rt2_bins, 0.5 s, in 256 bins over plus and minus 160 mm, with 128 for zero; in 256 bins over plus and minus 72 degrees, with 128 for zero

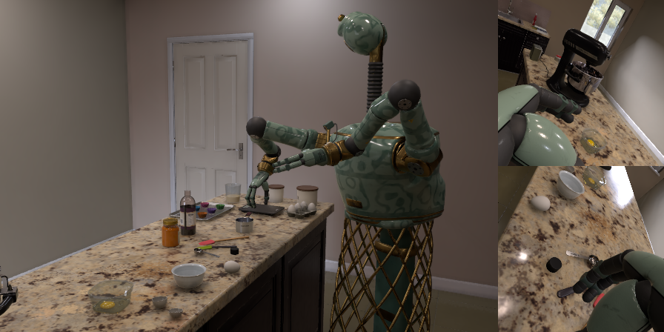R 185 -389 955, -6 7 -100, 100 5 -6, 45, tips 13 11 104, 18 68 105, 3 68 105. L 373 -44 1159, 44 -84 -32, -88 -47 2, 81, tips 13 10 103, 18 -89 104, 3 -89 105. Camera 1181 894 1347, -59 -79 -15, -80 59 0

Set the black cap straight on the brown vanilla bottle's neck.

0 163 133 99 159 112 58 114 128 128 128 128 128 128 128 128 128 128 128 128 128 128 128 0 128 128 128 128 128 128 128 128 128
